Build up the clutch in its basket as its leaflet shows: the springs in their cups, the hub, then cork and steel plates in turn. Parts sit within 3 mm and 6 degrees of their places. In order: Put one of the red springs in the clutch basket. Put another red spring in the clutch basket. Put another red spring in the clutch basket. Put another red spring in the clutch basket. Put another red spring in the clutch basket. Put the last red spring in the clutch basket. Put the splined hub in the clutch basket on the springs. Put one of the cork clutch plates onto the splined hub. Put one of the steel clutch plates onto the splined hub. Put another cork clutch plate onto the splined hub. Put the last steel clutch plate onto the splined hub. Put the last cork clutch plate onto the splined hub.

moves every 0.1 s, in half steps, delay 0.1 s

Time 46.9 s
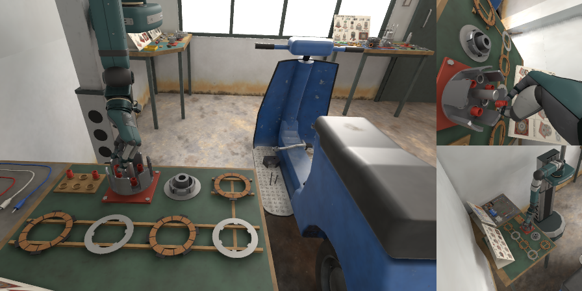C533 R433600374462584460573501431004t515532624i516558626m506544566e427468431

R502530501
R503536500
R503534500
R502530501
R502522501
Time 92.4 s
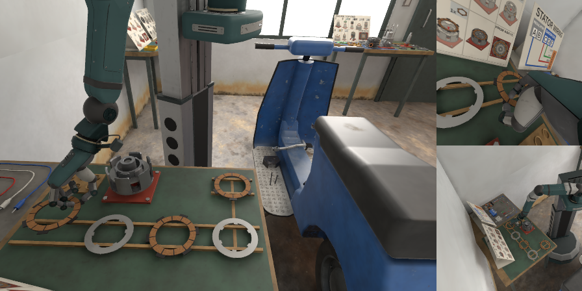C533 R414613353511598486423500436007t518531606i518562608m506545563e451484411

R502424504
R506426509
R519438525
R531454541
R539472552
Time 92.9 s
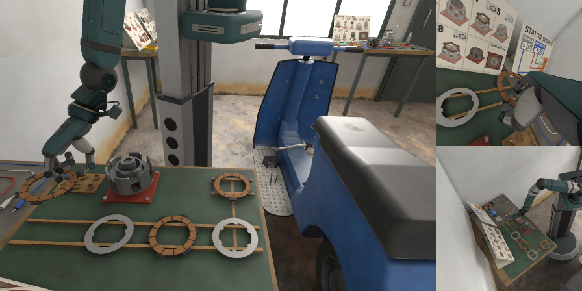C533 R417594357511598486423499436007t518531606i518562608m506545563e453465415

R541486559
R542492560
R542494557
R535496547501500498500
R525498534
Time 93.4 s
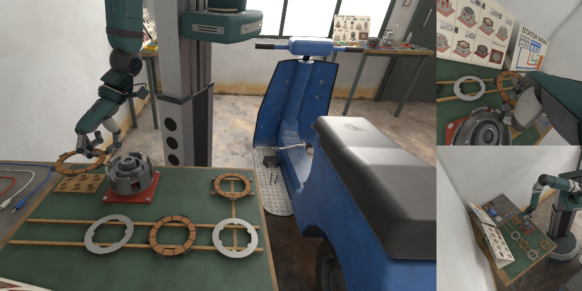C533 R429591374511598486423499436007t518531606i518562608m506545563e455454419

R512500517
R504500505
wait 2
B500500499
B500500491
B500500475
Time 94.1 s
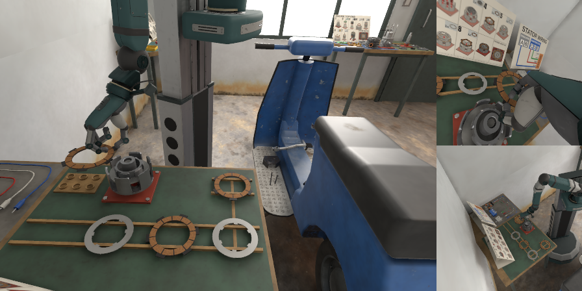C533 R430591376511598487423500437007t518531606i518562608m506545563e456453419

R497498500 B500500458
B500500445
R499500502 B500500437
R499500502500502500500 B500500435
B500500438
